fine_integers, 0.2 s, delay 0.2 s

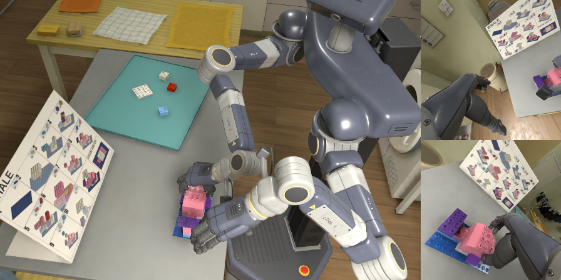R 417 159 86, 3 -15 -99, 94 -34 8, 56, tips 13 12 124, 24 84 125, 6 81 125, -10 43 56, -22 41 51. L 390 405 281, 0 0 -100, -100 0 0, 96, tips 15 12 123, 21 -106 124, 4 -106 125, -13 -107 122, -28 -104 102. Base. Camera 508 794 1034, -13 -66 -74, -99 13 5
41750,15928,8568,24563,17187,-944,5592,1274,1161,12405,2350,8401,12524,587,8105,12499,-1002,4312,5617,-2178,4149,5081,39044,40488,28078,22194,-22179,-1,9600,1507,1204,12307,2107,-10568,12423,400,-10621,12530,-1251,-10689,12154,-2811,-10438,10221,0,0,0

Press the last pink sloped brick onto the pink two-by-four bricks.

41734,15820,8597,24574,17190,-1022,6461,1254,668,12404,2366,8931,12519,539,8624,12494,-1014,4336,5607,-2138,4149,5076,39073,40485,28046,22185,-22174,-6,9600,1507,1204,12307,2107,-10568,12423,400,-10621,12530,-1251,-10689,12155,-2811,-10437,10222,-4,-3,0
